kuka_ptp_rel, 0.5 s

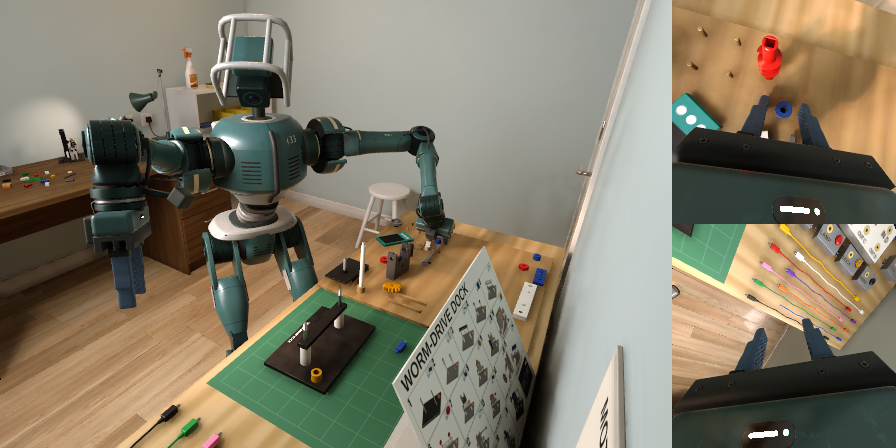R joints 118 33 -118 39 -71 87 -73, 638 -406 294, 26 -7 -96, 93 -25 27, 50. L joints 100 76 -124 110 -113 101 156, 313 502 25, -31 54 -78, 87 49 0, 42. Torso joints 333. Base. Camera 1201 -393 637, -79 45 -42, 48 88 3

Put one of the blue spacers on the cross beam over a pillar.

R: PTP_REL {A1 -0.01, A2 -0.06, A3 0.00, A4 -0.08, A5 0.01, A6 0.03, A7 -0.02}
L: PTP_REL {A1 -0.04, A2 -0.18, A3 -0.04, A4 -0.03, A5 0.14, A6 0.09, A7 0.14}
L: GRIP(0.0)
